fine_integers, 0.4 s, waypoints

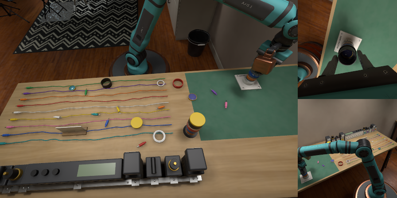R 445 685 881, -1 0 -100, 79 61 0, 60. Base. Camera 961 160 1432, -52 -5 -85, -2 100 -5
44540,68483,88118,-13767,-28176,3,6035,0,0,0

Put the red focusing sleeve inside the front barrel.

44499,68446,88777,-13870,-28119,25,7422,-15,-8,2
